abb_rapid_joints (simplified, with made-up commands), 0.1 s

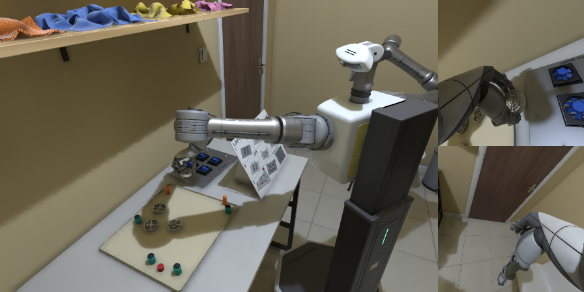R joints -14 85 51 128 90 -91 31, 427 -522 361, 0 0 -100, 100 0 0, 104, tips 9 -10 133, 25 112 135, 7 113 135, -11 113 131. L joints 68 98 -88 112 -126 64 -82, 498 539 85, 0 0 -100, -60 -80 0, 52, tips 13 -16 134, 26 -85 135, 7 -85 136, -11 -45 61. Torso joints 666. Base. Camera -539 856 819, 78 -38 -49, -46 -89 -5
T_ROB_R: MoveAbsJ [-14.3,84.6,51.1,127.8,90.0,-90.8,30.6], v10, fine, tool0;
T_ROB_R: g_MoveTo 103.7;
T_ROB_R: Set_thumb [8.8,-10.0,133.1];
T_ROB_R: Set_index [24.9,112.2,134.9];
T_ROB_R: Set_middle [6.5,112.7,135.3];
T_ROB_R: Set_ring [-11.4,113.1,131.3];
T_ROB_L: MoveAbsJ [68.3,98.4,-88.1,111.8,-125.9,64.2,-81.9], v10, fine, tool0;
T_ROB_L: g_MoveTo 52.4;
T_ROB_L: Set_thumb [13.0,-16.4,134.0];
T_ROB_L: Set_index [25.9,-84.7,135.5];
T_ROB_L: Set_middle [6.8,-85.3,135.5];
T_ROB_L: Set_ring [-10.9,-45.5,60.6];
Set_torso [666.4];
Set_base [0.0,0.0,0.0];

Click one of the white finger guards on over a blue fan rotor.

T_ROB_R: MoveAbsJ [-14.3,84.5,51.2,127.8,90.0,-90.9,30.6], v10, fine, tool0;
T_ROB_L: MoveAbsJ [69.4,94.2,-86.6,109.8,-125.7,61.7,-88.2], v300, fine, tool0;
T_ROB_L: g_MoveTo 37.6;
T_ROB_L: Set_thumb [14.0,-28.4,132.0];
T_ROB_L: Set_index [25.6,-78.5,134.6];
T_ROB_L: Set_middle [6.7,-79.1,134.4];
T_ROB_L: Set_ring [-10.8,-47.0,60.1];
Set_base [-0.1,0.0,0.0];
